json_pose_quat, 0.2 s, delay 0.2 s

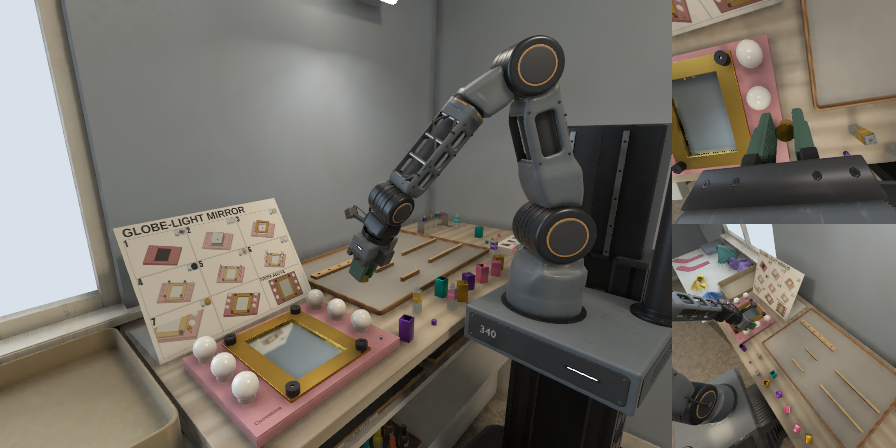R 319 -285 137, 5 -43 -90, -99 -12 0, 22. Base. Camera 818 289 450, -58 -77 -25, -80 61 -3
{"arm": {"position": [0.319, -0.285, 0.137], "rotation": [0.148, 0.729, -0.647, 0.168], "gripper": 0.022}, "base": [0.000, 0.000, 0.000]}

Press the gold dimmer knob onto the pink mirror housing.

{"arm": {"position": [0.349, -0.208, 0.103], "gripper": 0.000}}
